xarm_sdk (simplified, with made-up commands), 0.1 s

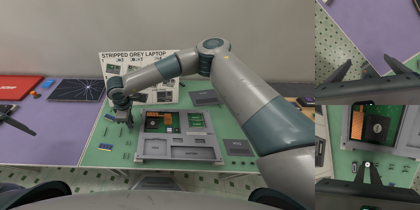R 424 155 14, 0 0 -100, -100 -1 0, 18. L 253 551 125, 0 0 -100, 87 -50 0, 128. Base. Camera 129 5 556, 62 2 -78, 3 -100 0
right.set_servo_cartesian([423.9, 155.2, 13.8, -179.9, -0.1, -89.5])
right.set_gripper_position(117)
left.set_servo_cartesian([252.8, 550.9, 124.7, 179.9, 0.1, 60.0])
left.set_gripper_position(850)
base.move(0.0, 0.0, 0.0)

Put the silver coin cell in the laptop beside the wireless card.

right.set_servo_cartesian([422.8, 155.0, 24.8, -179.9, 0.0, -89.4])
right.set_gripper_position(60)
left.set_servo_cartesian([252.7, 550.8, 124.7, 179.9, 0.0, 59.9])
